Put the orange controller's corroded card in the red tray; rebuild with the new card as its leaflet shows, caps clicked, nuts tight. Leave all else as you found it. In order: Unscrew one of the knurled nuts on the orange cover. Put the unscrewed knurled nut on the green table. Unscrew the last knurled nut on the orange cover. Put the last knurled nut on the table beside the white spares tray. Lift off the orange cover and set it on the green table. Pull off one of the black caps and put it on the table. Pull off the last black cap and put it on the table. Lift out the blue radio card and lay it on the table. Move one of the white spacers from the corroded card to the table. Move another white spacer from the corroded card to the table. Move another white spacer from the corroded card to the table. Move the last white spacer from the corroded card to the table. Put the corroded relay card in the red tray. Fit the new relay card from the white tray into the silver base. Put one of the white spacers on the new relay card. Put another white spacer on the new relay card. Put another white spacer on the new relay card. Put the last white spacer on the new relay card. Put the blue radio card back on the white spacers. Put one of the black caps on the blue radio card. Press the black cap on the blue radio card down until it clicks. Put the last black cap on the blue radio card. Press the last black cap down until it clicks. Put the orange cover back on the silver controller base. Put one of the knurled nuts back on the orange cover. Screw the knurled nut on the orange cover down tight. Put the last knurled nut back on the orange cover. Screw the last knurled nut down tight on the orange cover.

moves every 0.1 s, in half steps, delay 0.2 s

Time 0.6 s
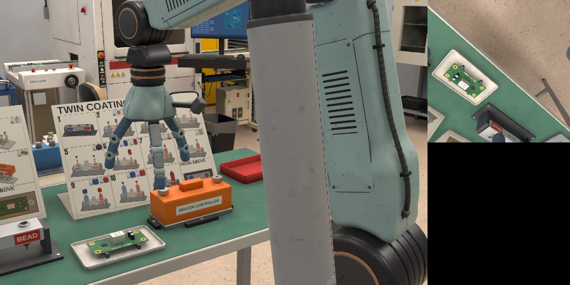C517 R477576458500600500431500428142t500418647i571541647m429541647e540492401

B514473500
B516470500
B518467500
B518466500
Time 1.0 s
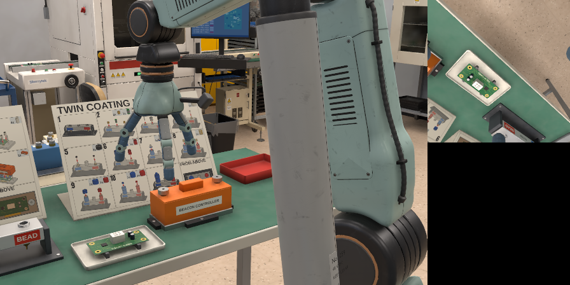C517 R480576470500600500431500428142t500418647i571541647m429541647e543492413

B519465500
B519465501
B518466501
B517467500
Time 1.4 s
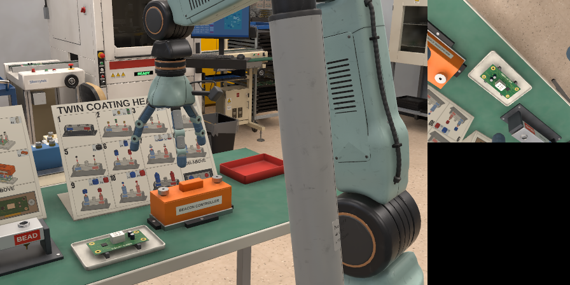C517 R485576487500600500431500428142t500418647i571541647m429541647e547492430

B516470500
B514474500
B511479500
B508484500
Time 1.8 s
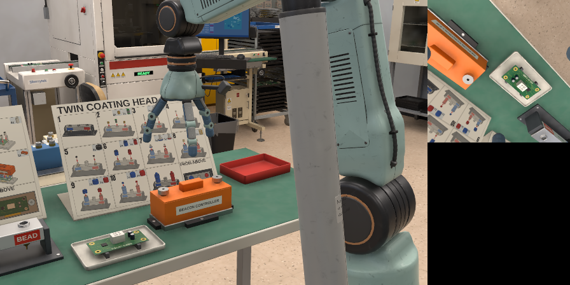C517 R489576502500600500431500427142t500418647i571541647m429541647e551492444

B506489500
hold
hold
hold
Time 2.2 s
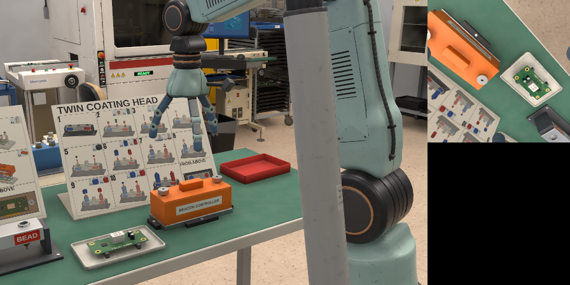C517 R490576508500600500431500427142t500418647i571541647m429541647e553492450

hold
hold
hold
hold
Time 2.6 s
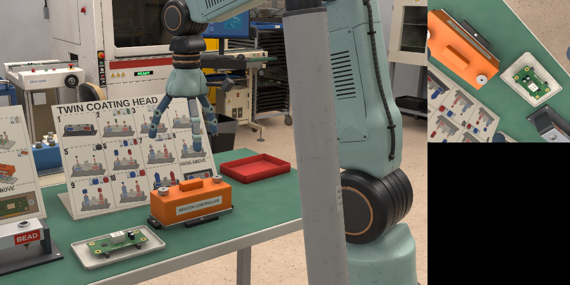C517 R490576507500600500431500427142t500418647i571541647m429541647e553492450

R506504510500548500500t500502500i498499500m502499500
R510508524500596498500t500512500i490494500m510494500
R512508528500612498500i490494500m510494500
R512508526500614500500t500510499i491495499m509495499
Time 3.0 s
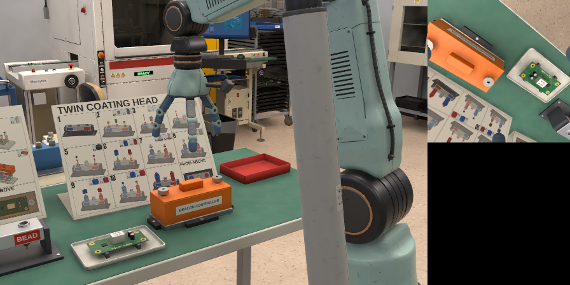C517 R491577510500600500410500456139t500422647i567539647m433539647e552493451

R514510526502614500500t500507499i491495499m509495499
R512510528502614500500t500506500i490495500m510495500
R512508528500612500500t500505500i489494500m511494500
R512508528500614500500t500506500i489494500m511494500
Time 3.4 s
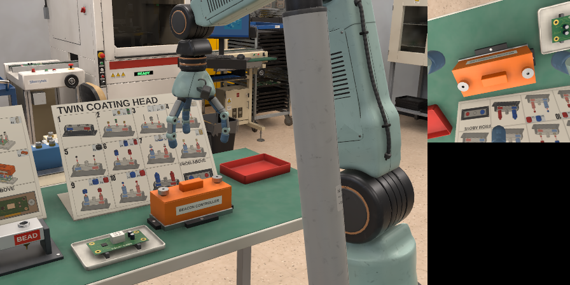C517 R494579516500600500408500540111t500435646i554531646m446531646e550493453

R512510526502614500500t500507500i490494500m510494500
R512510526502614500500t500508500i490494500m510494500
R514510526500612500500t500509500i490494500m510494500
R514510528500614500500t500509500i490494500m510494500
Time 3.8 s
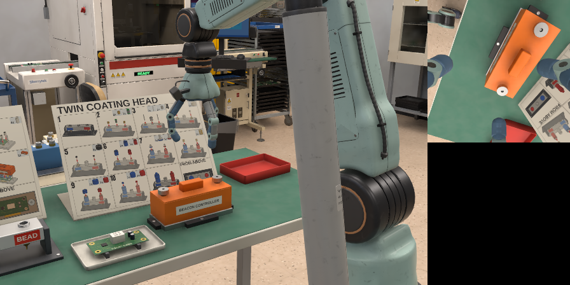C517 R497581522500600500471500596087t500443646i542524647m458524647e549494456

R512510528500614500500t500509500i490494500m510494500
R512510526502614500500t500511500i490494500m510494500
R512510526502614498500t500512500i490494500m510494500
R512510526500614500500t500512500i496497500m504497500
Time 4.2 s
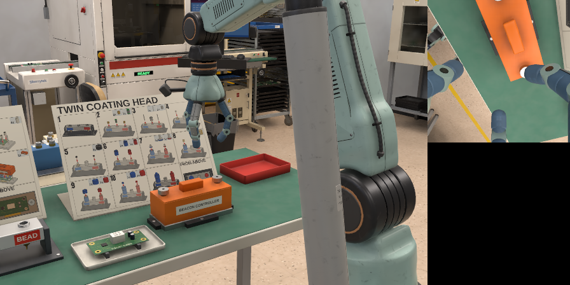C517 R499583528500600500554501584061t500455646i530517647m470517647e547495459

R514510528500614500500t500512500i496497500m504497500
R514510528502616500500t500511500i497499500
R512510526502616498500t500504499i491495498m509495498
R512512526500614498500t500504500i499500500m502500500
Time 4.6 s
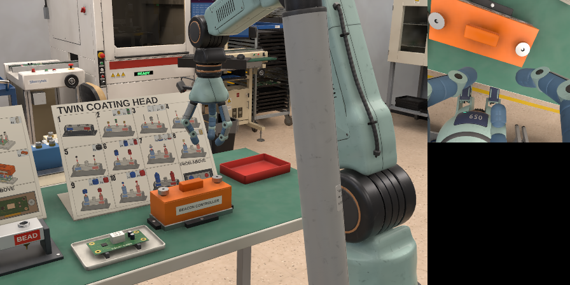C517 R502585534499600500599501513041t500470647i524514647m476513647e546497463

R512516526500612500500t500506498i493496497m508496497
R512516524502604500500t500513496i487492494m513492494
R508510514502566500500t500500501i503501501m497502501
R502502506t500496502i507504503m493504503
